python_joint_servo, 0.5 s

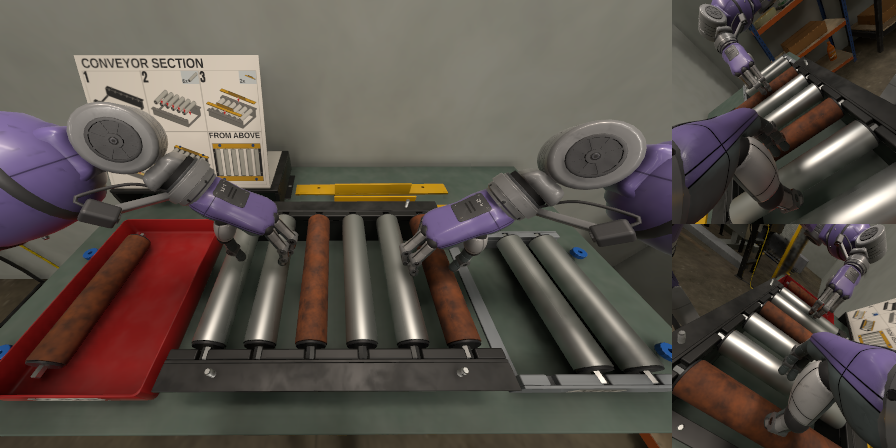R joints 103 70 -72 123 110 -66 -44, 390 -165 123, 0 0 -100, -1 100 0, 54, tips 16 12 125, 24 81 126, 7 81 125, -10 40 66. L joints 105 62 -70 122 106 -67 -34, 402 124 137, 0 1 -100, 0 100 1, 55, tips 15 -12 124, 24 -82 126, 6 -82 126, -10 -40 66. Torso joints 368. Base. Head 0 47. Camera 184 0 446, 68 0 -73, 0 -100 0
right.servo_j([1.804, 1.229, -1.260, 2.149, 1.923, -1.148, -0.760])
right.gripper.move(0.054)
right.move_thumb(0.016, 0.012, 0.125)
right.move_index(0.024, 0.081, 0.126)
right.move_middle(0.007, 0.081, 0.125)
right.move_ring(-0.010, 0.040, 0.066)
left.servo_j([1.828, 1.082, -1.229, 2.128, 1.859, -1.177, -0.599])
left.gripper.move(0.055)
left.move_thumb(0.015, -0.012, 0.124)
left.move_index(0.024, -0.082, 0.126)
left.move_middle(0.006, -0.082, 0.126)
left.move_ring(-0.010, -0.040, 0.066)
torso.move(0.368)
base.move(0.000, 0.000, 0.000)
head.move(-0.001, 0.821)

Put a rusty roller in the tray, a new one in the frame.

right.servo_j([1.714, 1.508, -1.207, 1.904, 2.147, -1.330, -1.273])
right.move_thumb(0.015, 0.013, 0.125)
right.move_ring(-0.010, 0.041, 0.065)
left.servo_j([1.810, 0.840, -1.343, 2.105, 1.632, -1.066, -0.388])
left.move_index(0.023, -0.082, 0.125)
